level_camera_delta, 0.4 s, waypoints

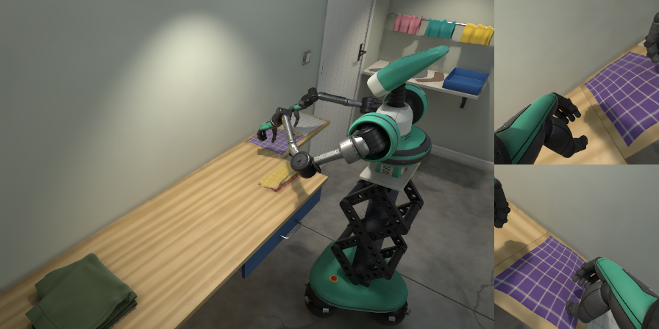R 262 953 1850, -4 100 -8, -83 1 56, 37, tips 15 21 124, 21 72 125, 4 73 125, -12 73 121, -28 75 109. L 127 953 1671, 6 100 5, 77 -2 -64, 36, tips 15 -22 124, 21 -72 126, 4 -72 125, -12 -74 121, -28 -75 109. Base. Camera 1924, 1 56 83, 100 -1 0

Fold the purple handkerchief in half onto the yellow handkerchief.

R479563593500502500500t500500500i500500500m500500500r500500500l500500500 L483564604501501500501t500500500m500499500r500499500 B500500500
